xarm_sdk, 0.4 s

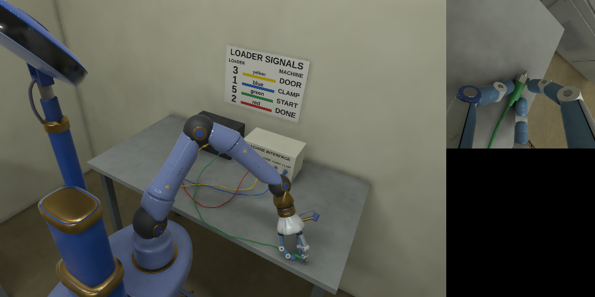R 295 -438 19, -22 -49 -84, -97 1 25, 22, tips 0 -19 145, 17 10 147, -16 10 146. Base. Camera -401 -539 874, 72 43 -55, 53 -85 3
arm.set_servo_cartesian([295.3, -438.4, 18.7, 163.3, -28.5, -82.2])
arm.set_gripper_position(131)
arm.move_thumb(0.0, -18.8, 145.5)
arm.move_index(17.0, 9.6, 146.7)
arm.move_middle(-15.5, 10.2, 146.3)
base.move(0.0, 0.0, 0.0)

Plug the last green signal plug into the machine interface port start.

arm.set_servo_cartesian([291.0, -438.1, 11.0, 178.7, -29.5, -89.7])
arm.set_gripper_position(74)
arm.move_thumb(0.0, -14.9, 144.9)
arm.move_index(8.8, 5.6, 143.9)
arm.move_middle(-10.3, 5.5, 144.6)
base.move(0.0, -0.1, 0.0)
